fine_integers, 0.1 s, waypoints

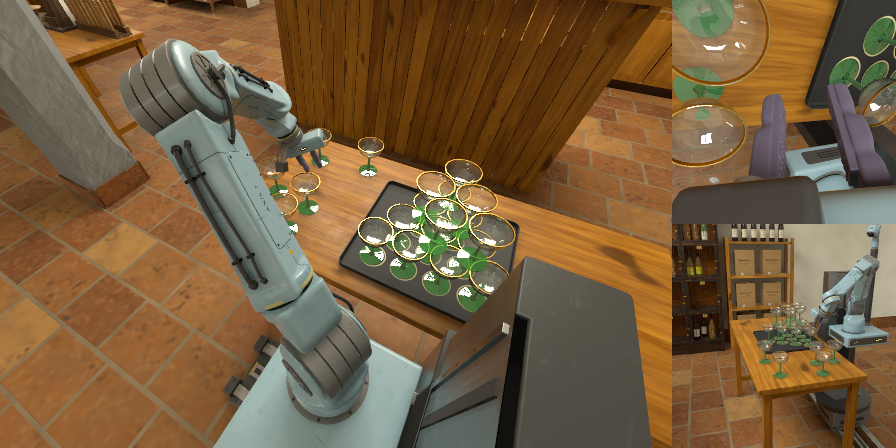R 350 -403 199, -35 -19 -92, -81 -43 39, 27. Base. Camera -23 117 705, 31 -57 -76, -88 -48 0
35007,-40296,19864,23840,-14298,-2931,2702,0,0,0

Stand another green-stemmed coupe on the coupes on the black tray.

37612,-39991,18732,23360,-14893,-2982,2702,-45,-1,0
